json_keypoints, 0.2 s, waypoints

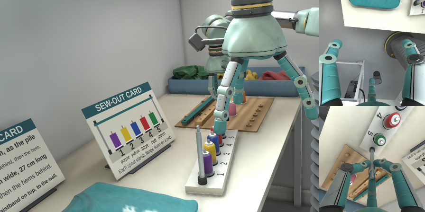R 430 -322 159, 0 0 -100, 91 -41 0, 9, tips 0 -12 146, 12 6 146, -11 6 147. L 554 319 321, 0 0 -100, 0 -100 0, 142, tips 0 82 147, 71 -41 147, -71 -41 147. Camera 753 822 506, -9 -95 -29, -99 12 -11
{"right": {"points": [429.9, -321.8, 279.5, 416.8, -316.0, 159.5, 443.0, -327.9, 159.5], "thumb": [0.0, -11.7, 145.6], "index": [11.6, 5.9, 146.0], "middle": [-10.6, 6.4, 146.6]}, "left": {"points": [554.2, 318.7, 441.3, 554.1, 237.6, 321.3, 553.9, 399.7, 321.2], "thumb": [0.0, 82.0, 146.6], "index": [71.1, -41.0, 146.5], "middle": [-71.1, -41.1, 146.5]}}

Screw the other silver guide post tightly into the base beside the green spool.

{"right": {"points": [430.4, -321.3, 279.5, 424.8, -312.9, 159.5, 435.4, -329.8, 159.5], "thumb": [0.0, 4.2, 136.2], "index": [-11.4, -5.5, 130.5], "middle": [11.8, -7.7, 130.2]}, "left": {"points": [554.3, 318.8, 441.2, 554.3, 237.7, 321.3, 553.9, 399.8, 321.1]}}
